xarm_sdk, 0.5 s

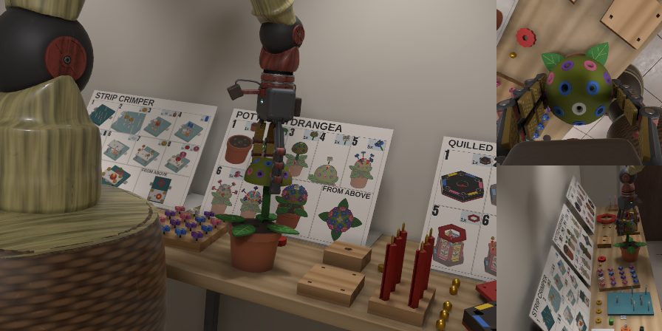R 509 58 174, 0 0 -100, -49 -87 1, 90. Base. Camera -255 -707 412, 67 72 -19, 74 -66 8
arm.set_servo_cartesian([508.8, 57.6, 174.0, 179.7, 0.1, -29.0])
arm.set_gripper_position(582)
base.move(0.0, 0.0, 0.0)

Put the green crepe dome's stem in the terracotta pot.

arm.set_servo_cartesian([494.3, 64.8, 160.1, 179.6, 0.7, -29.1])
arm.set_gripper_position(579)
base.move(0.2, 0.1, 0.0)
